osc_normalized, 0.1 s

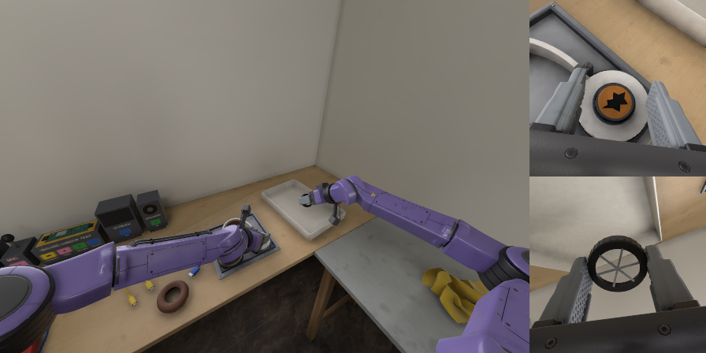R 595 -412 122, 73 14 -67, -3 98 18, 54. L 560 -184 59, 52 -58 -63, -75 -66 0, 60. Base. Camera 134 -35 571, 80 -32 -51, -38 -93 0

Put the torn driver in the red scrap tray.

[0.000, 0.000, 0.000, 0.000, 0.000, 0.000, -0.04, 0.002, -0.001, -0.003, 0.000, 0.000, 0.000, -0.28, 0.000, 0.000, 0.000]
